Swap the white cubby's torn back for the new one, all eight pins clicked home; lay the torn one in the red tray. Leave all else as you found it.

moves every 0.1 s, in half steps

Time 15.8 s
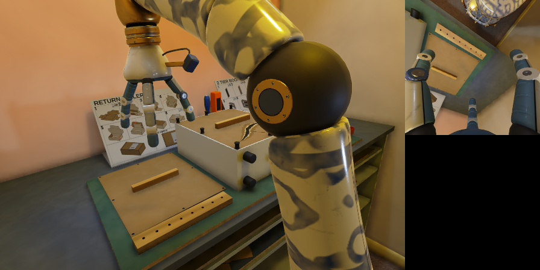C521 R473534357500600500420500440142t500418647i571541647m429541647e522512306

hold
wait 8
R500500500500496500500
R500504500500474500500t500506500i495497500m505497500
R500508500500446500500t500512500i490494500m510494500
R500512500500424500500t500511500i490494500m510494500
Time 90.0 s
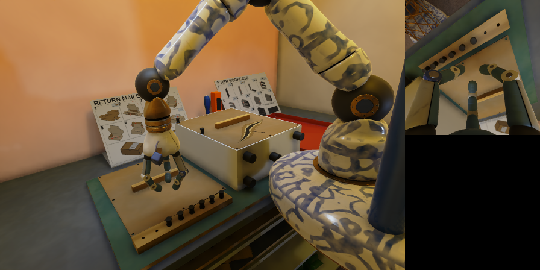C521 R471578376500600500410500543032t500476647i521512646m480512646e536468392

R497444619502520499500
R497444619502538499500
R497444619500556500500
R497446619500568500500
R497450622502574499500
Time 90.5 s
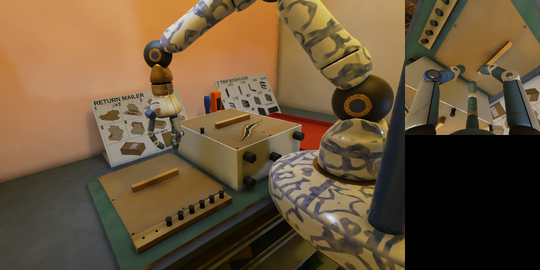C521 R470563407500600500433500574032t500476647i521512646m479512646e544465400

R497460622502574499500
R497468628502576499500
R497480628500576500500
R497490628501576502500
R496498630503576500500
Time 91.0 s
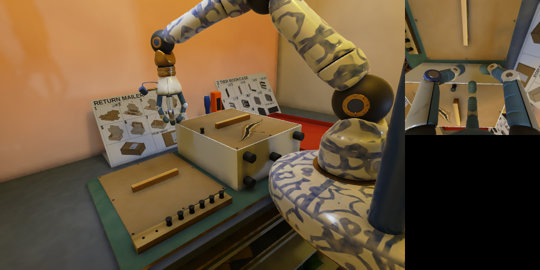C521 R469556440500600499496501600032t500476647i521512646m479512646e541471409

R497500628503574500500
R497502622503574500500
R498504608503572500500
R496514583503564500500
R496524561503554500500
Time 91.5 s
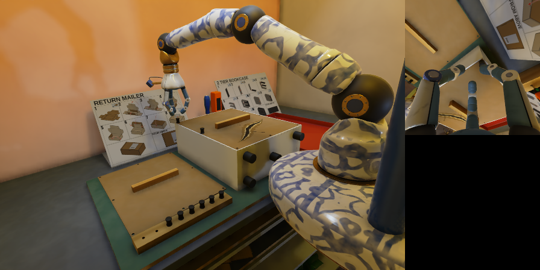C521 R469557470500600499558500581032t500476647i521512646m479512646e533489421

R498524533503534500500
R500518513501516502500
R500510503
R500506500
hold
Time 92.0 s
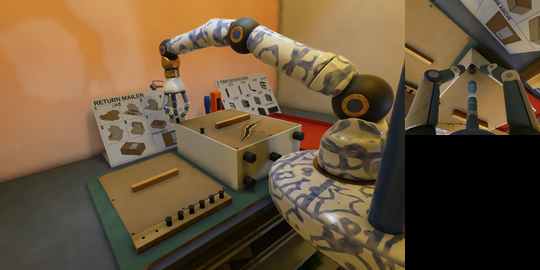C521 R468561475500600500571500571032t500476647i521512646m479512646e531493423

hold
hold
hold
R500512500t500503500i498499500m502499500
R500524500t500509500i493496500m507496500
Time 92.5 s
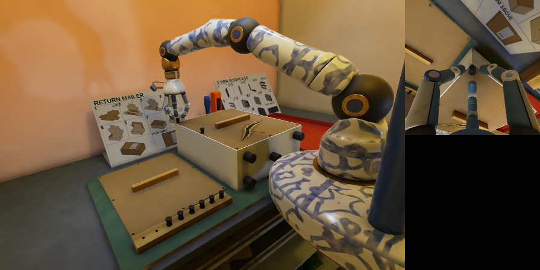C521 R468563474500600500571500571030t500477647i520511646m480511646e531493423

R500526500t500512500i490494500m510494500
R502520499t500510500i490495500m510495500
R500512500t500504498i494497497m506497497
R500506500t500508496i490494494m510494494
Rt500512493i486492490m515491490
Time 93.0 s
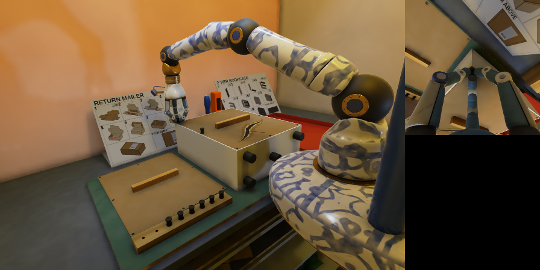C521 R468567474500600500571500571009t500488646i510506645m488507645e531494423

Ri487492492
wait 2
Ri487493492
Rt500511494i486492492m514491491
R500496500500494500500
R500492500500480500500i486492491m515491490
R500492500500450500500
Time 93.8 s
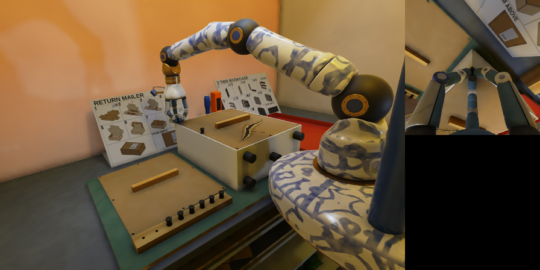C521 R468567474500600500566500575007t500489645i510506645m489506645e531494423

R500490500500422500500e510502512
R502490499500406500500
R503488500500404500500
R502488499500406500500
R501490502500406500500
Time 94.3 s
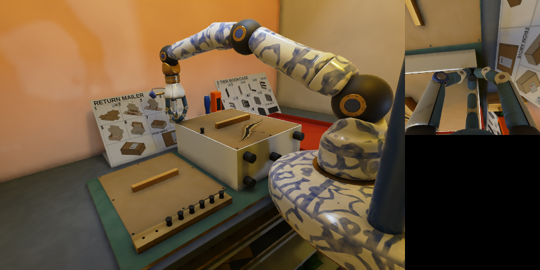C521 R468566474500600500492500600007t500489645i509506645m489505645e533494426

R500490500500404500500
R500490500500402500500
R501490502500404500500
R503490500499410498500
R502492499499430498500i487491491
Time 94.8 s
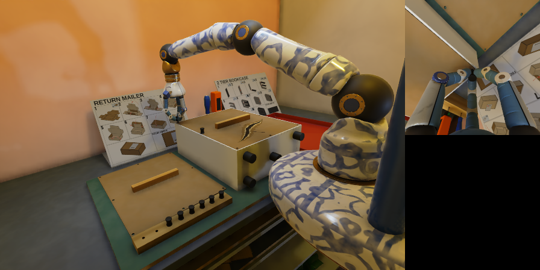C521 R468565474500600500424500565007t500489645i509506645m489506645e535495428

R500494500500458500500
R500498500500482500500
R500500500500494500500
hold
hold
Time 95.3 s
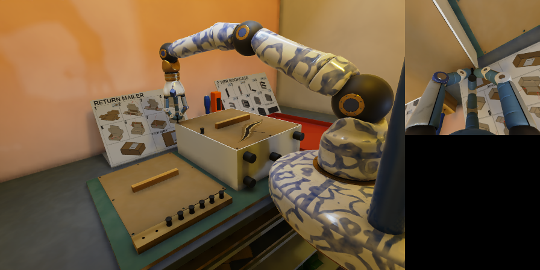C521 R468564474500600500409500542007t500489645i509506645m489506645e535495428

R500482497
R501466489
R499458462
R498464432
R497478399e529430463
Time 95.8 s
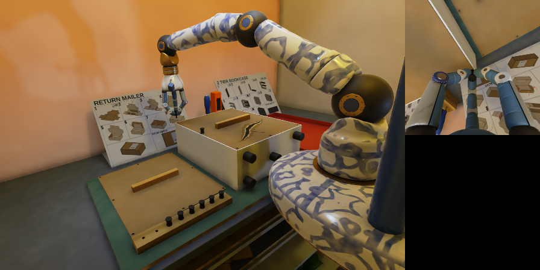C521 R468557467500600500409500542007t500489645i509506645m489506645e537488424

R496492373
R496498363i488491492m515492491
R496502363
R496510363
R496518363
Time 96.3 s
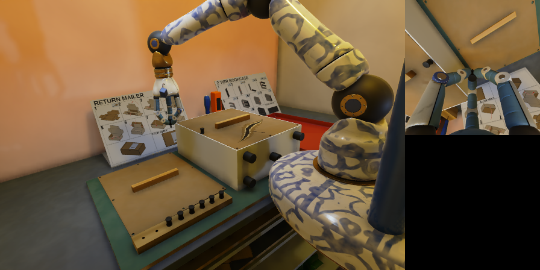C521 R467557432500600501409500542007t500489645i510505645m489506645e542471410

R496526366
R495532369
R495538369
R495542369
R495542369
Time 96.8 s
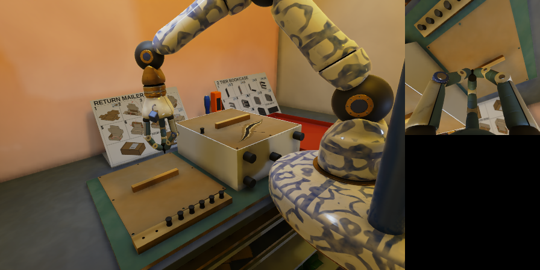C521 R466566397500600501409500542007t500489645i510505645m489506645e539467398

R495542369
R495542372
R495544375e464518460
R495548384
R498552400
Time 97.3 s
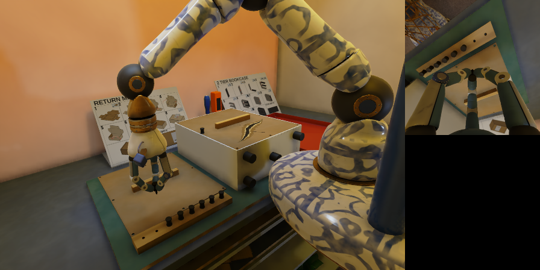C521 R465578364501600500409501542007t500489645i510505645m489506645e529471386

R499558433
R499560464
R498546488
R500528497
R501514502
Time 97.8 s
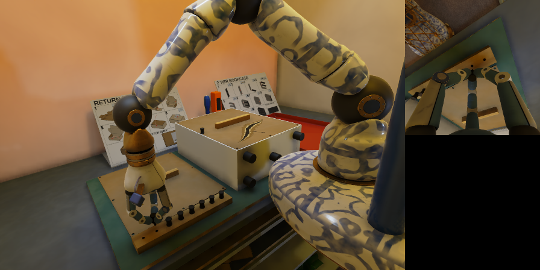C521 R465590354501600500409501542007t500489645i510505645m489506645e522477381

Rt499512493i488490492
hold
R500500500
hold
hold
hold
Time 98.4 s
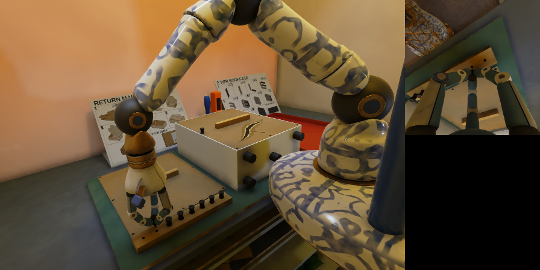C521 R465591354501600500409501542007t500489645i510505645m489506645e522478381

R501506502
R501514502
R500516500
R502516499
R502516499
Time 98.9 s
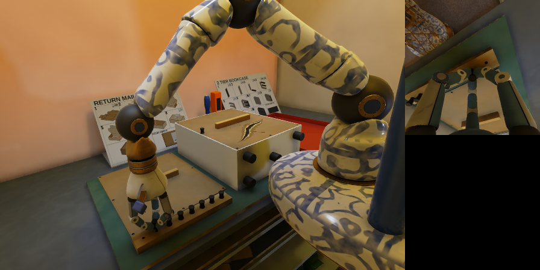C521 R465595354501600500409501542007t500489645i510505645m489506645e521479381

R501516502
R500514503
R500512500
R500506500
hold
hold
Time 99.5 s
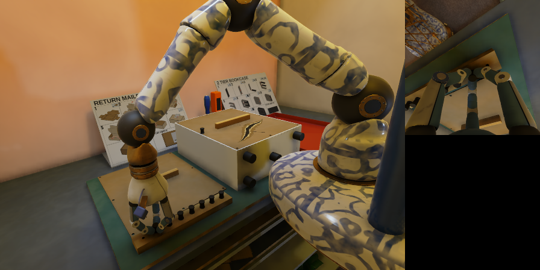C521 R465598354500600500409501542007t500489645i510505645m489506645e520481381

Rt500506497i494495496m507495496
R500500500t500501500i499500500m501500500
Rt500499500i501500500m499501500
R501498502t500499500i501501500m499501500
R501498502t500498500i502501500m499501500
R500494500t500498500i502501500m498501500
R500478500t500491500i508505500m492504500
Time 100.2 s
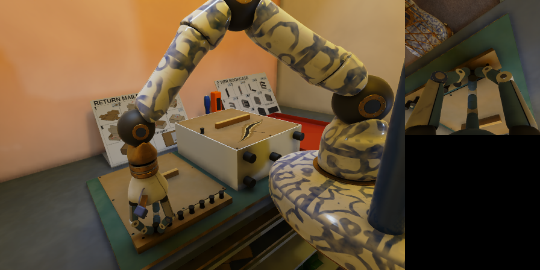C521 R465597354501600500409501542013t500486645i512507645m487507645e520480381

R502456506t500491501i508505501m493504501
R510432525t500492501i507504501m494504501
R520416549
R528418578500504500500
R535426598500510500500
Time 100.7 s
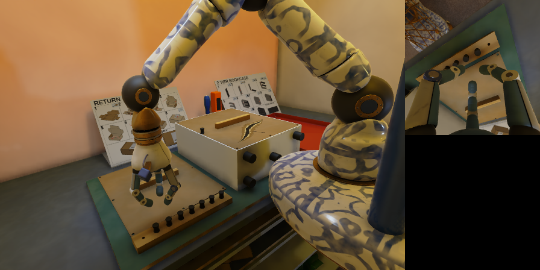C521 R468580364500600500410500543031t500476646i520512646m480512646e531470386

R538434606500530500500
R539434610502554499500e569460526
R541436609500574497500e562466516
R541436612499586498500
R541444612500590500500
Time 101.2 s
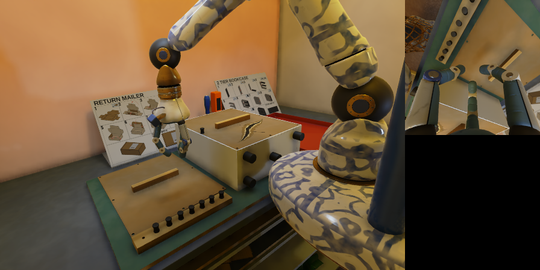C521 R478563393500600499442500582032t500476646i521512646m479512646e549459391

R543456618502592499500
R544470622502590499500
R545482624502592499500
R542492616502592499500
R537500604502588499500
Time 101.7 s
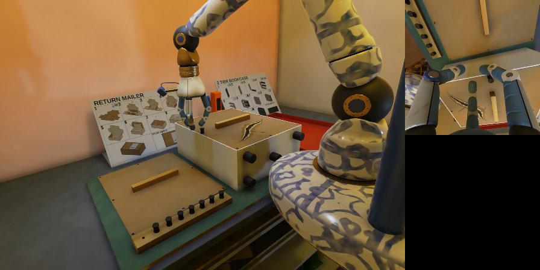C521 R490556424500600500523500597032t500476646i521512646m479512646e556457394

R529512582502582499500
R523524559502574499500
R511526532502550499500
R503520510501526502500
R501512502501510502500
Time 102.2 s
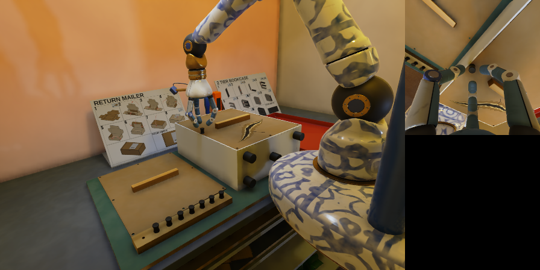C521 R494560437500600499570500571032t500476646i521512646m479512646e554459398

hold
R500502500
R500500500500500500500
R500500500
hold
hold
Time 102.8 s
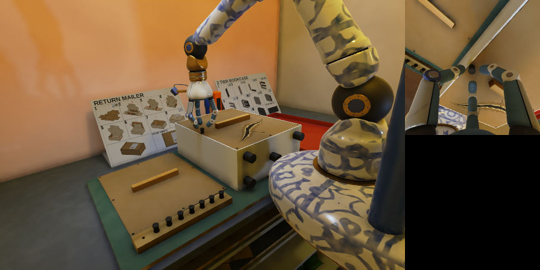C521 R494561437500600500571500570032t500476646i521512646m479512646e554459398

R499512498t500505500i496498500m504498500
R499526498t500511500i491495500m509495500
R499528498t500512500i490495500m510494500
R502520499t500502500i499499500m501499500
R502512499t500506497i493496496m508495496
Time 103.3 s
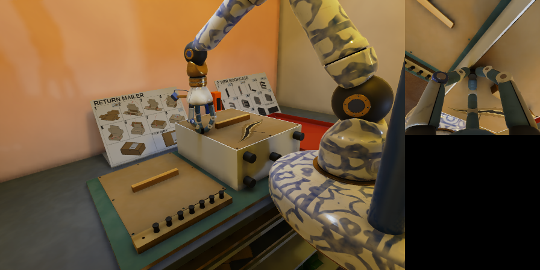C521 R494566437500600500571500571014t500486647i513508646m487508647e552460399

R500506500t500509495i488493493m512493493
Ri489493494
Rt500509496i489494495m511494494
Rm511493494
Ri489494494m512493494
Rt500509496
Ri488493493m512493493
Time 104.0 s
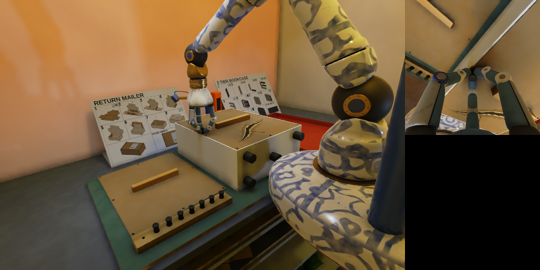C521 R494567437500600500571500571008t500488645i510506645m490506645e552461400

R500496500500492500500m513493492
R500494500500480500500t500510495m513492492
R500492500500450500500t500511494i486492491m514492491
R500492500500422500500t500512493i485491490m516491490
R500492500500406500500
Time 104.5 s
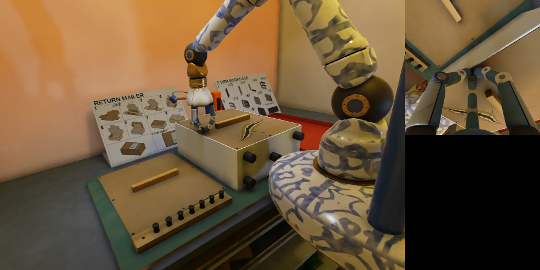C521 R494566437500600500544500590007t500489645i510506645m489506645e553460401

R500492500500404500500
R500492500500404500500e517502520
R500492500500404500500
R501494502500404500500
R500496500499404498500
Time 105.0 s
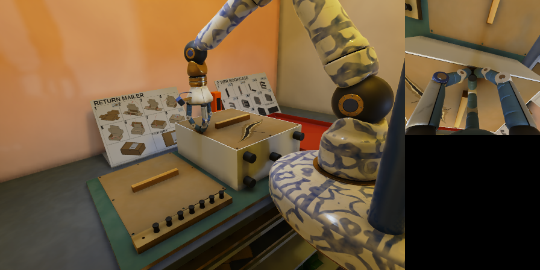C521 R494565437500600500467500594007t500489645i510506645m489506645e557461405

R500496500499404498500
R500496500498410501500
R500496500498432501500
R500496500500458500500
R500498500500480500500
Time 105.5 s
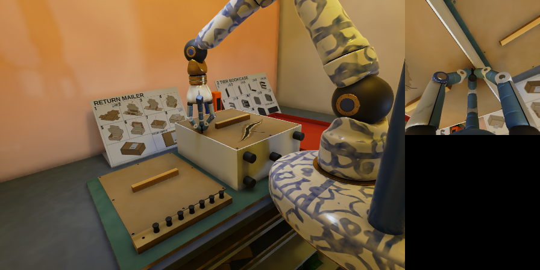C521 R494564437500600500411500545007t500489645i510506645m489506645e559461408

hold
hold
hold
R499484498i486490490m517492489
R498468494
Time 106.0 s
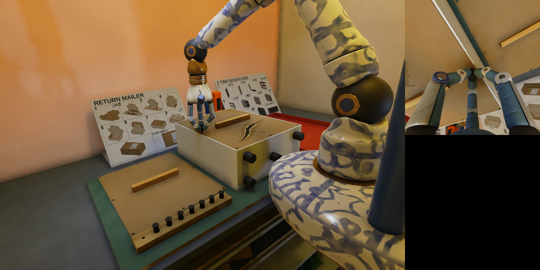C521 R494563437500600500409500542007t500489645i510506645m490506645e559461407

R490460472
R479462447
R464476416
R453492393
R450506383
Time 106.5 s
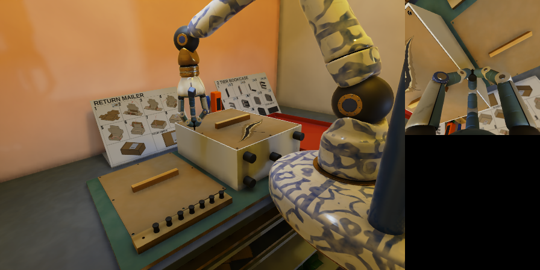C521 R487556421500600500410500543007t500489645i510506645m490506645e558458400

R451514382
R451522385
R451530387
R452538389
R454546388
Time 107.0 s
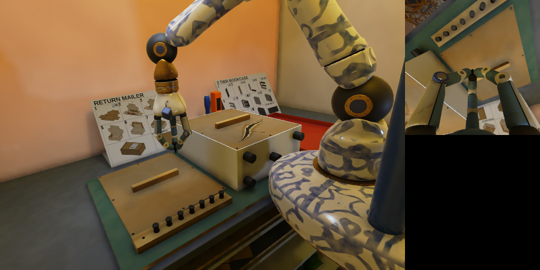C521 R475562390500600500410500543007t500489645i510506645m490506645e546461394

R455548389e437534480
R453546391e433538475
R453546391
R456548394
R461554403t500512494i485491490m515491490
